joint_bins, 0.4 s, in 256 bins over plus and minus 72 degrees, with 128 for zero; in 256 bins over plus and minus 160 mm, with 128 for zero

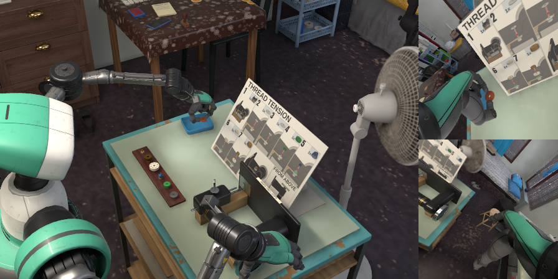R joints 14 83 37 111 86 -98 16, 407 -436 350, 0 0 -100, 100 0 0, 96, tips 15 -12 123, 21 106 124, 4 106 125, -13 107 122, -28 104 102. L joints 110 49 -106 79 75 -56 44, 665 289 148, -1 -1 -100, -99 -13 1, 12, tips 17 -27 106, 18 -64 108, 6 -45 64, -10 -42 57, -22 -42 52. Torso joints 235. Base. Camera -6 -906 1222, 38 66 -65, 87 -50 0

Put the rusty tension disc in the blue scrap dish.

128 128 128 128 128 128 128 255 128 128 128 128 128 128 128 128 128 128 128 128 128 128 128 116 122 131 95 132 135 118 22 128 128 128 128 128 128 128 128 128 128 128 128 128 128 128 128 128 128 128
